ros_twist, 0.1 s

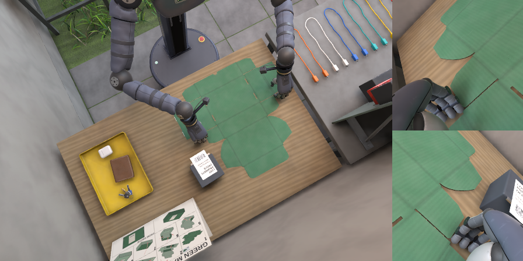R 602 -211 18, -13 -1 -99, 98 14 -13, 36, tips 15 21 124, 21 72 125, 4 73 125, -12 73 122, -27 75 109. L 602 219 17, -13 2 -99, -98 14 13, 36, tips 15 -21 125, 21 -72 125, 4 -72 125, -12 -73 122, -27 -75 109. Base. Camera 752 -304 1174, -14 7 -99, 48 88 0

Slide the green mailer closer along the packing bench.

right_twist: {linear: {x: 0.000, y: 0.000, z: 0.000}, angular: {x: 0.00, y: 0.00, z: 0.00}}
right_gripper: {position: 0.038}
right_thumb: {thumb_x: 0.000, thumb_y: 0.000, thumb_z: 0.000}
right_index: {index_x: 0.000, index_y: 0.000, index_z: 0.000}
right_middle: {middle_x: 0.000, middle_y: 0.000, middle_z: 0.000}
right_ring: {ring_x: 0.000, ring_y: 0.000, ring_z: 0.000}
right_little: {little_x: 0.000, little_y: 0.000, little_z: 0.000}
left_twist: {linear: {x: 0.000, y: 0.000, z: 0.000}, angular: {x: 0.00, y: 0.00, z: 0.00}}
left_gripper: {position: 0.039}
left_thumb: {thumb_x: 0.000, thumb_y: 0.000, thumb_z: 0.000}
left_index: {index_x: 0.000, index_y: 0.000, index_z: 0.000}
left_middle: {middle_x: 0.000, middle_y: 0.000, middle_z: 0.000}
left_ring: {ring_x: 0.000, ring_y: 0.000, ring_z: 0.000}
left_little: {little_x: 0.000, little_y: 0.000, little_z: 0.000}
cmd_vel: {linear: {x: -0.107, y: 0.000}, angular: {z: 0.01}}
